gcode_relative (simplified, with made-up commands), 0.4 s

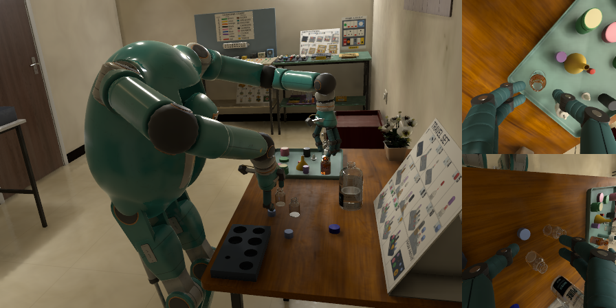R 374 -59 69, -1 56 -83, 6 83 56, 63, tips 0 -40 145, 12 39 147, -12 40 147. L 488 277 91, 1 -2 -100, -70 71 -2, 42, tips 0 30 145, 12 -29 147, -12 -29 147. Base. Camera 627 -1092 587, -32 88 -34, 95 31 -8

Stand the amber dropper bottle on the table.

T1 G91 G1 X3.9 Y-1.5 Z23.2 A12.6 B25.1 C-21.0 S62.5
T2 G91 G1 X0.5 Y0.6 Z-0.4 A0.4 B0.4 C-0.3 S41.7
